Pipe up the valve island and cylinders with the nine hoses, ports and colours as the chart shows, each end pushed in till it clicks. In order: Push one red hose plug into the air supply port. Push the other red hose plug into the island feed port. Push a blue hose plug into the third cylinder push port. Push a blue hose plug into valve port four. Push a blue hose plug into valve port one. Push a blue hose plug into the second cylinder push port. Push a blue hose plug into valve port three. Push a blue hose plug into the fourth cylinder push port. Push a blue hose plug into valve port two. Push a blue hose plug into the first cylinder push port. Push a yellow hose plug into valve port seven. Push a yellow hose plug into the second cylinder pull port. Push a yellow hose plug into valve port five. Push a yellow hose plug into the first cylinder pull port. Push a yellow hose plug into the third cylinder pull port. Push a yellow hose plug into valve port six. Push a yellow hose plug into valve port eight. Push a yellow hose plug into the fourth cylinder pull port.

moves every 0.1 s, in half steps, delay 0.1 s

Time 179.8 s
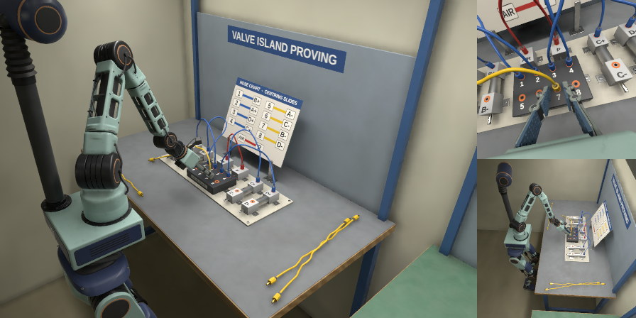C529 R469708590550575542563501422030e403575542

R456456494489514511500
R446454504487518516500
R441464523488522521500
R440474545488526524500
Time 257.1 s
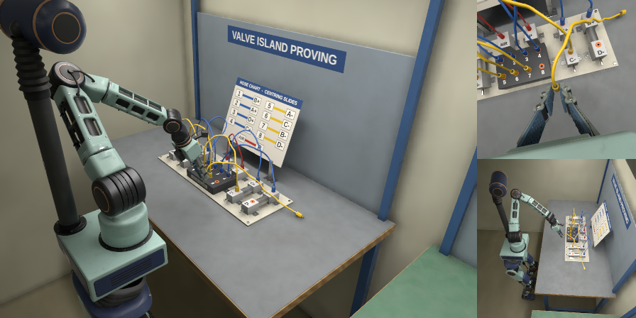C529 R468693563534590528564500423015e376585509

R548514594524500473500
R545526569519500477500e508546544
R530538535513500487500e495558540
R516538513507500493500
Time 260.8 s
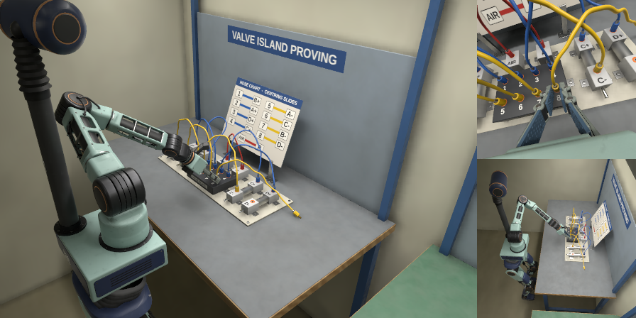C529 R477711581551576541563500422015e371613524

hold
hold
R500496500500500500514
hold
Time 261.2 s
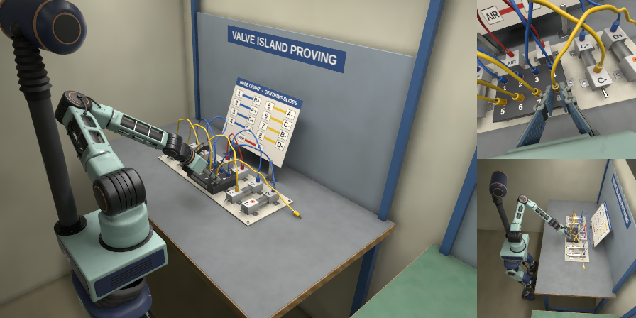C529 R477711581550576541563500422015e371612524

hold
hold
R497498497
R491488492499496501500e493490490
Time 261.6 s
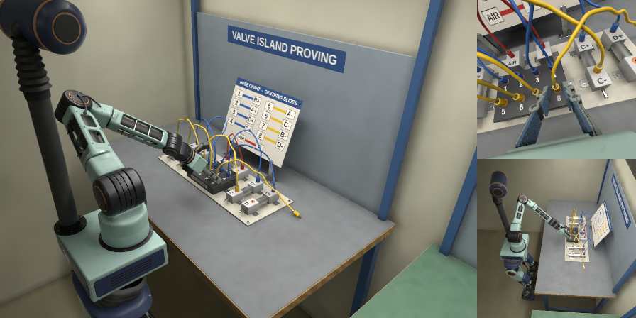C529 R477710581550576541563500422030e371611524

R486474483496492504500e497470483
R488458472493484507500
R497450463489476511500
R516462466485472513500
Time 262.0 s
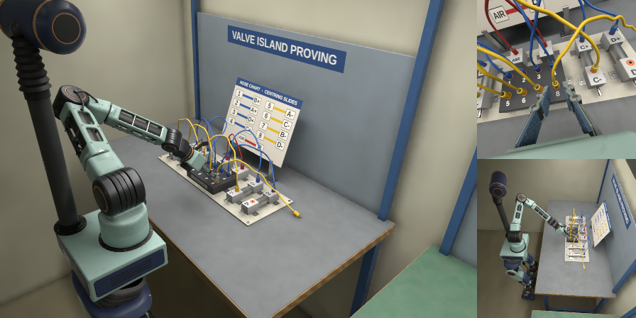C529 R475704577545579542568500427030e372605521

R536476471483472514500e575454517
R549484475482470513500e582472530
R552488475483470512500e585482530
R555490478482470510500e585490530
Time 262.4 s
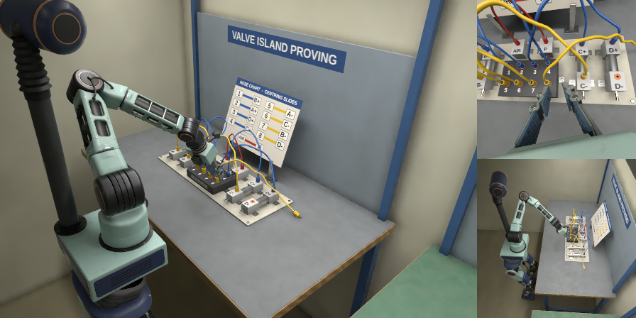C529 R481698571528587540583500444030e387594523

R556492479480470509500e584500529
R556492479482470507500e580506527
R555494481482472507500
R558494481480472506500
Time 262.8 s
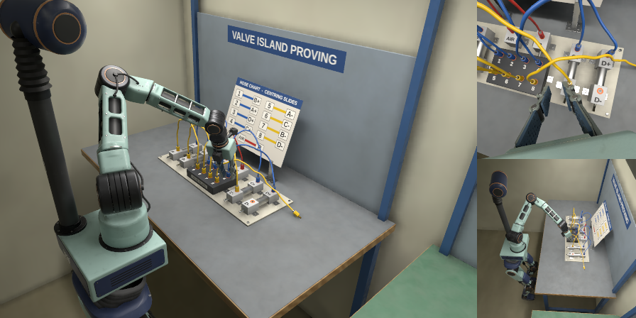C529 R493696566513594532593500464030e405593529

R558496481480470503500
R555498481480470503500
R558498481479470502500
R559496482480470500500
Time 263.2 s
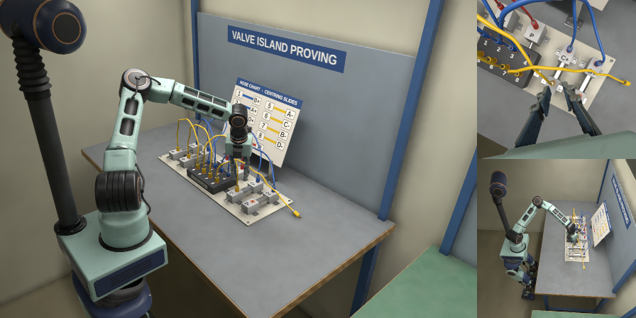C529 R505694561503598519599500486030e421597534

R558496484480472500500
R555498484480472497500
R555502484480470497500
R553500482480470495500
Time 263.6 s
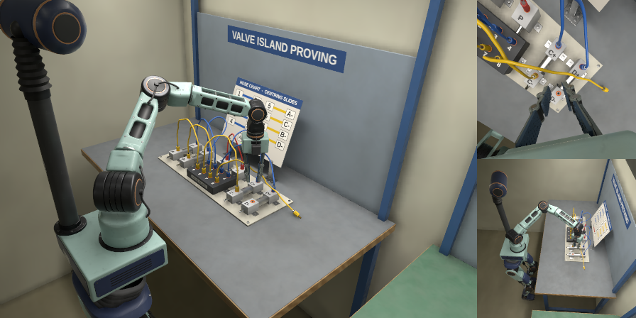C529 R518694557500600504600500509030e434604536

R553500482480470495500
R553502482482470493500
R552504484482472493500
R552504484481470490500
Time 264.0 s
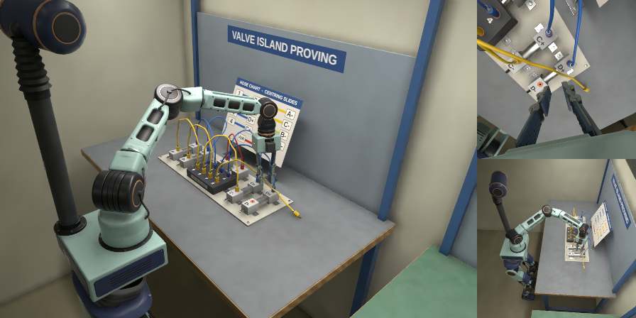C529 R530694553503599488595501532030e444610537

R551504482483470489500
R549506481483470489500
R548510482483472489500
R544516484483470486500
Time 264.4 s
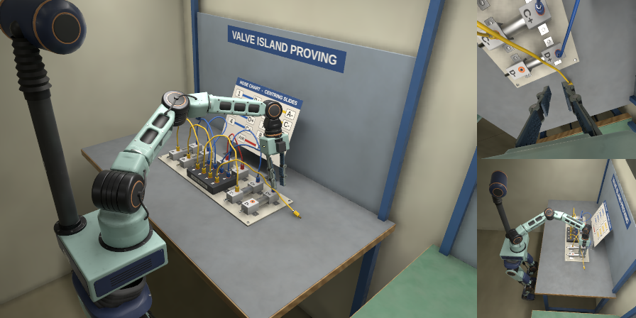C529 R541695549514596477585501553030e449616537

R541522484484470485500
R534532485486472483500
R527542487487472485500
R517546491490476487500
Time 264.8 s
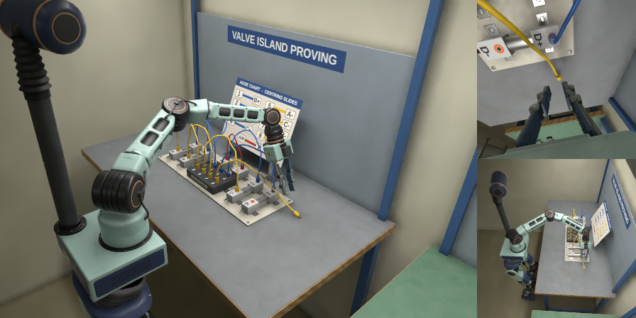C529 R551700545529591470571500570030e447622540

R508542494493482490500
R503530494494490492500
R501518499497494494500
hold
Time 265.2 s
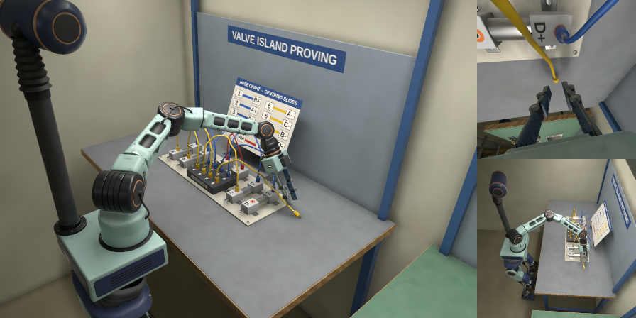C529 R553709544540586469560500580030e442628542

hold
hold
R506516494501504501497
R513534490503506503500
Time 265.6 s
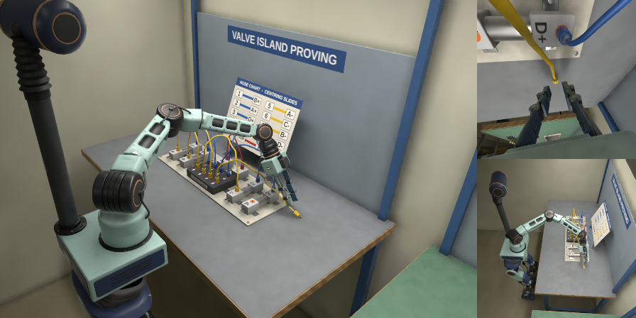C529 R553710544542586469559500580030e442628542

R515542487501506504500
R514538491503506503500
R510532493
R507522496
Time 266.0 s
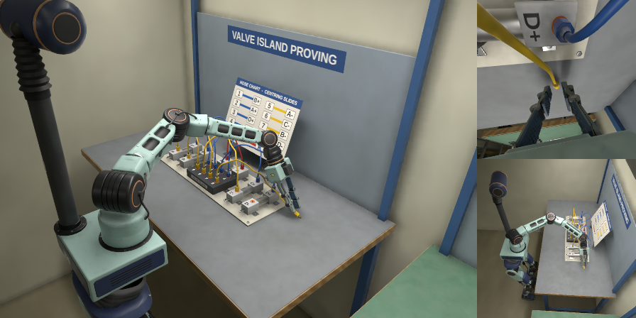C529 R556718541538587469563500577027e447633542

R503514497
R501506499
R501502499
hold
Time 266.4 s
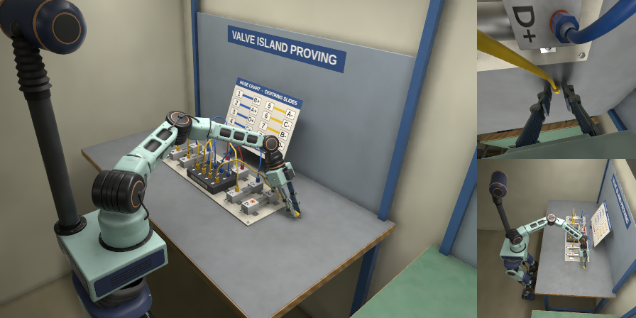C529 R557722541538587469564500577027e448635541

R500500500
hold
R500500500500500500473
R500500500
hold
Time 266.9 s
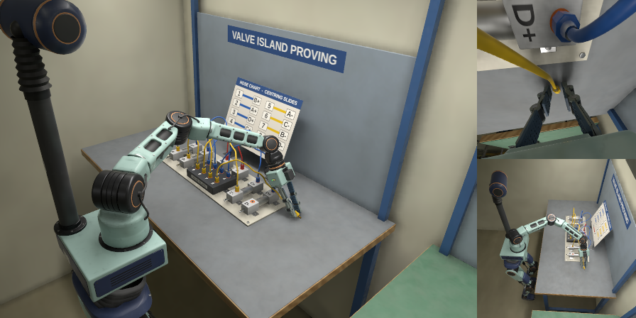C529 R557722540538587469563500577024e449635541

hold
hold
hold
R500496500
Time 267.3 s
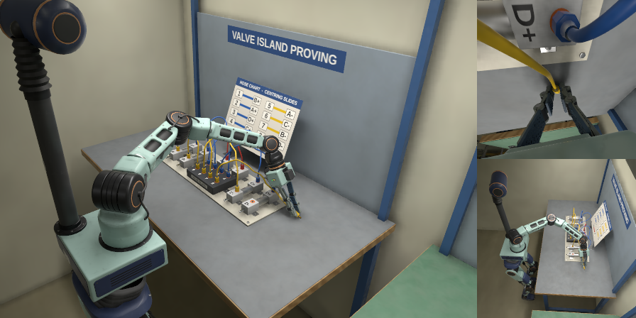C529 R557722540538587469563500577015e449635541

R501474501503506503500
R501450501504512507500
R499432501509520511500
R494426503513528513500
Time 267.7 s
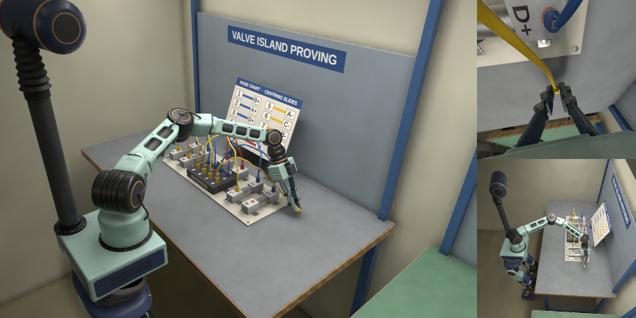C529 R557714541533589469568500573015e450632540

R487438502514530514500
R482456502516532513500
R475472503516532513500
R472478503517530511500
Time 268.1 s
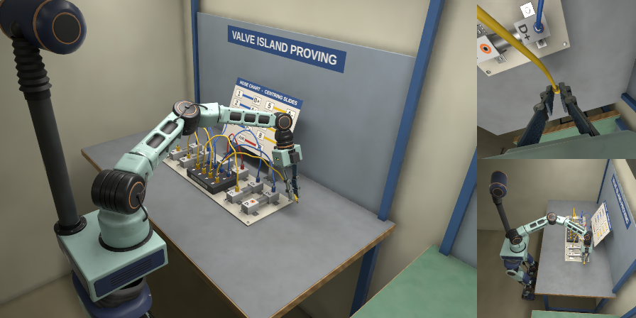C529 R554702541518595474584499555015e457623536

R472482500519530510500
R470484499519532510500
R469486500519532510500
R467488499520532508500
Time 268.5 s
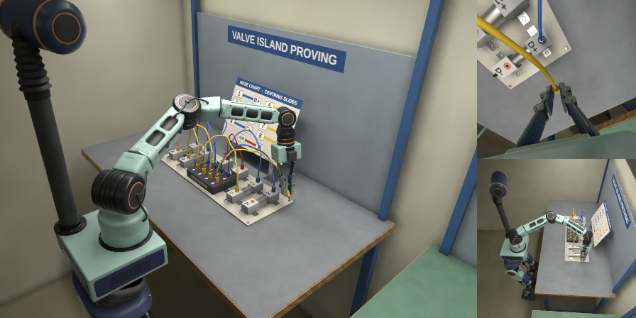C529 R547698542506599484594499533015e458617534

R465490499520530505500
R465490499520530505500
R465492499518530504500
R465494496520532503500
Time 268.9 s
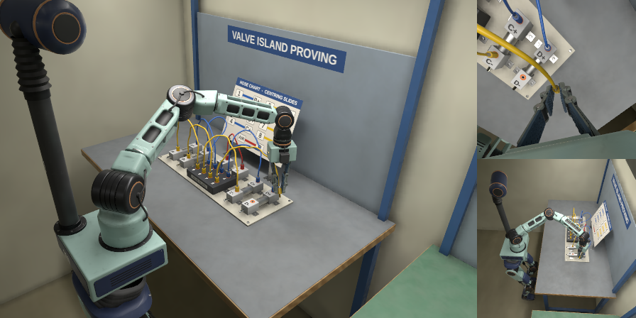C529 R540696542500600499599500510015e454609533

R462494496518532501500
R462492496520532500500
R462494496518530498500
R462494496518530498500
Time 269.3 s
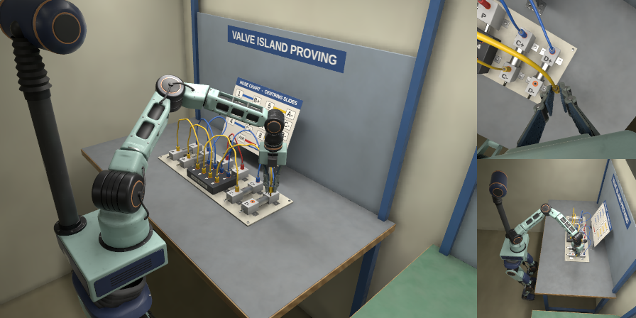C529 R531694541502599514599500486015e446601532

R460496498520532497500
R460496498518532496500
R460496498517530494500e443472492
R460498501515530493500e439476491
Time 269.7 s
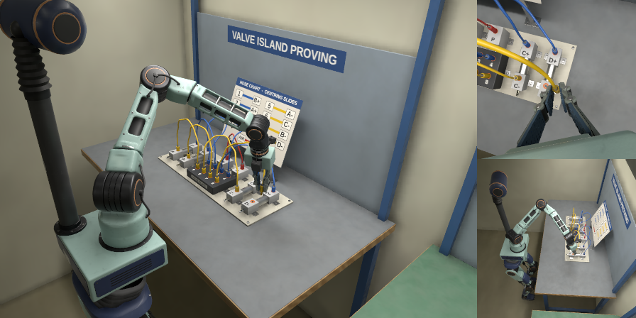C529 R523693541511596527593500462015e436593529

R462498502517530491500e438476487
R462498502517532491500e436478485
R467500502515532490500e436484488
R473504507515530487500e438492492
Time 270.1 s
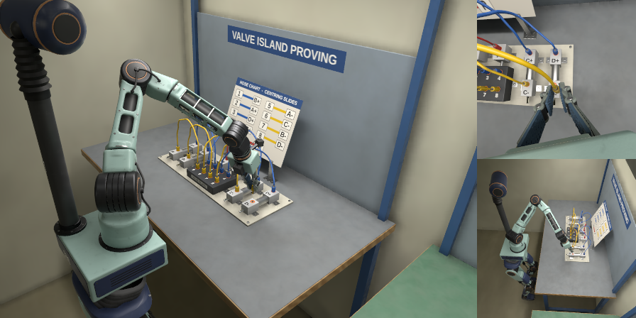C529 R514693541525590535581500441015e422587527

R492510517515530487500e449510504
R509518525514530488500e463528517
R516532524508520491500
R514540517503510494500
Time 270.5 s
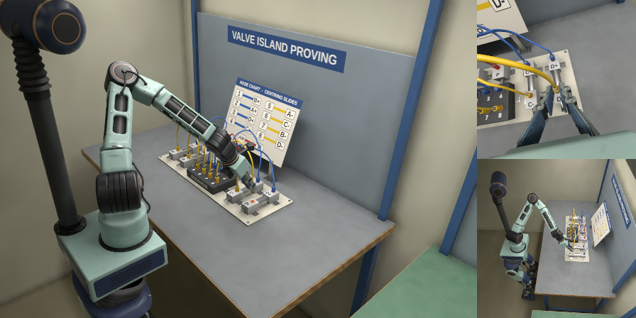C529 R513696545541583537566500425015e411589528

R509534506501504496500
R501522501
hold
R500504500
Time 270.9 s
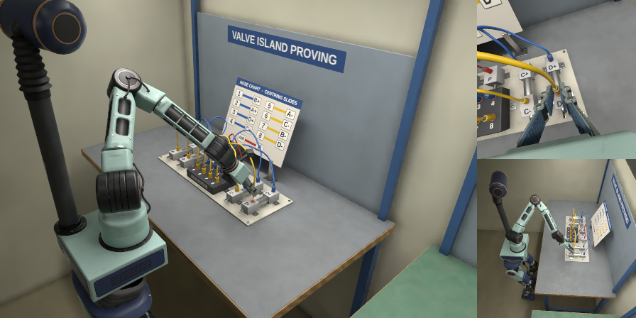C529 R515703547545582536563500423015e411596532

hold
hold
hold
R496512499503500500500
R494522497504500499500
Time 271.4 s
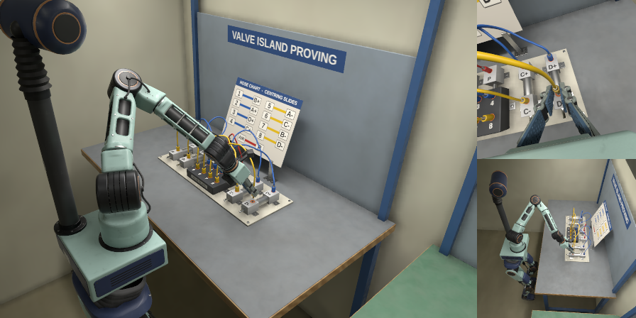C529 R515703547545582536564500423015e411596533

R496518499
R499508501
R500508500e499514507
R501512499
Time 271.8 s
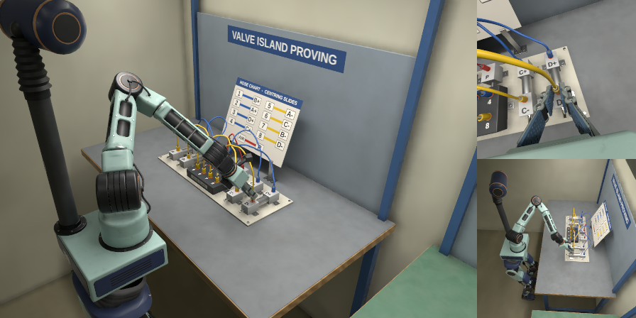C529 R514706547545581538563501423015e411600534

R500514500
R500516500
R500516500499500501500
hold
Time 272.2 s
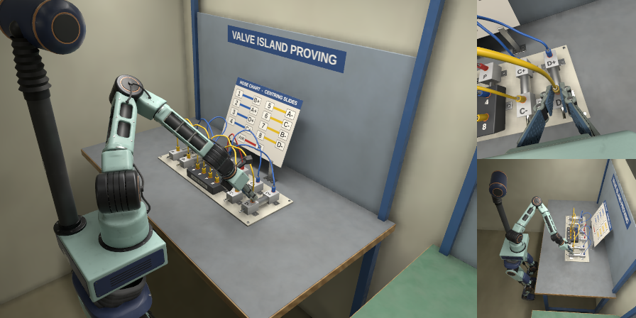C529 R514709546545581538563501423015e411603536

hold
R500514500
R500522500497500503500
R499528501
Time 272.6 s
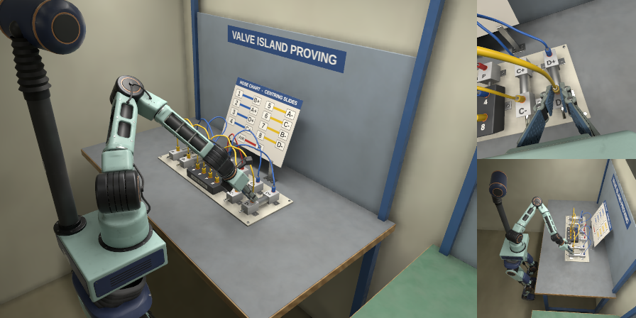C529 R514709546545581538563501423015e412603536

R497532500496500504500
R497526500
hold
hold
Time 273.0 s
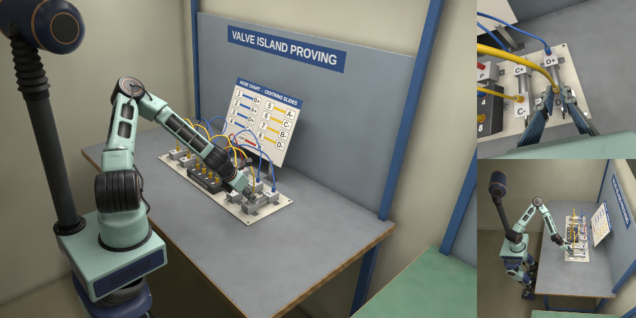C529 R514711546545581538563501422015e412604537

R499514499497500503500e499510504
R500502500499500501500
R500498500
R500496500500500500500
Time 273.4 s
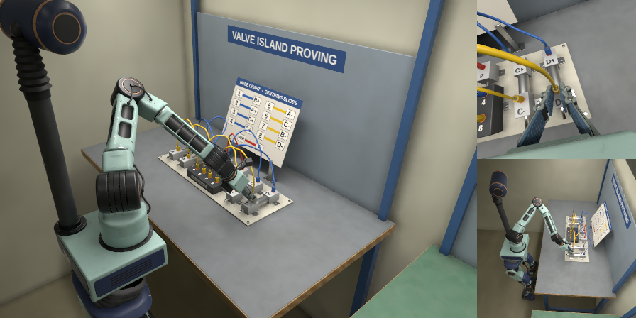C529 R514711546545581538563501422015e411604537

hold
hold
R500496500500500500514
hold
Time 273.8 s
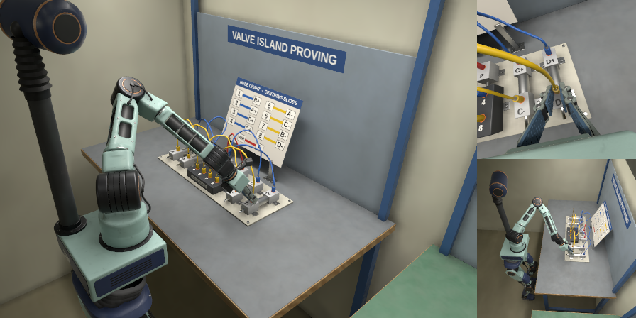C529 R514710546545581538563501422016e412604537

hold
hold
R497498500
R490486493
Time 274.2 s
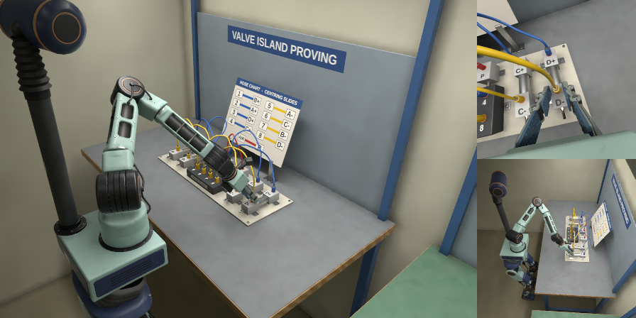C529 R514710546545581538563501422030e412604536

R481470485497500500500
R467446471496500501500e470438459
R451430461494500506500e462412435
R440428453490500513500e465398413
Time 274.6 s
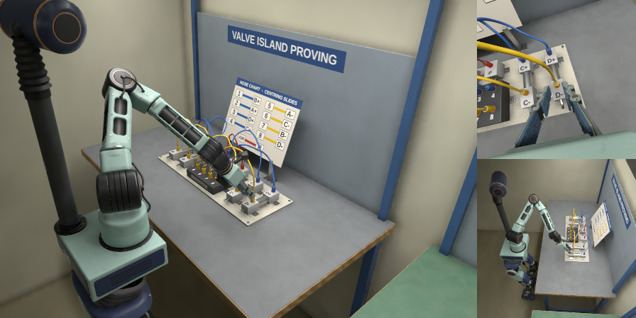C529 R509701542545582536563500423030e407596531

R437434447488500519500e468402401
R434440444485500521500e462426410
R434444444482500521500e451462436
R444454454483500520500
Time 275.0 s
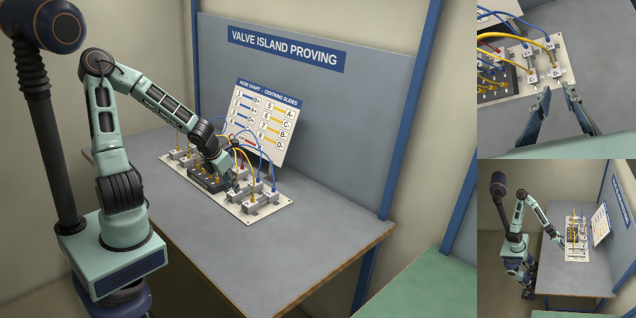C529 R494686530533590528564501423030e399576512

R460470467486500514500
R477482481492500509500
R486488489494500506500
hold
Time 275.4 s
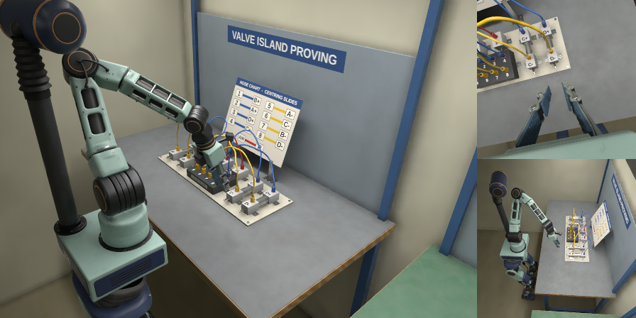C529 R486679524525595521564500423030e390575506

hold
hold
hold
hold
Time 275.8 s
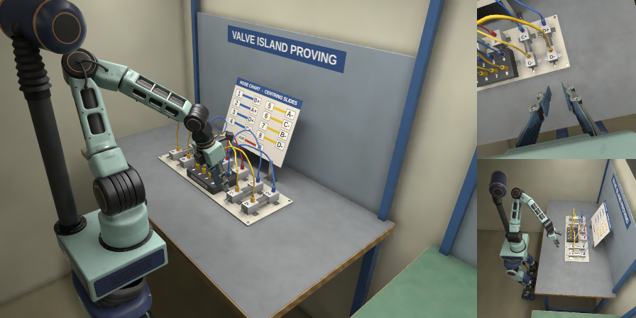C529 R486679524524595520564500423030e390575506

hold
hold
hold
hold
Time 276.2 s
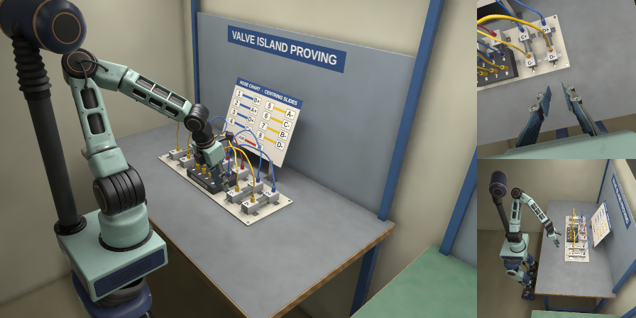C529 R486679524524595520564500423030e390575506

hold
hold
hold
hold
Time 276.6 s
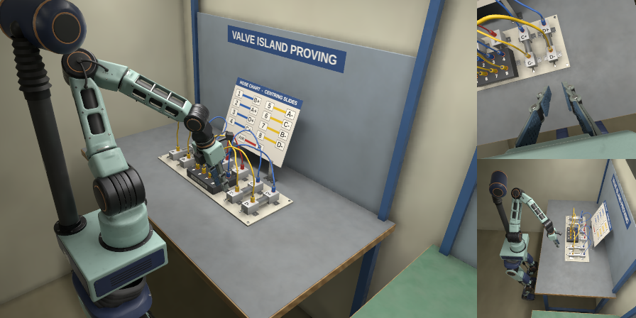C529 R486679524524595520564500423030e390575506

done
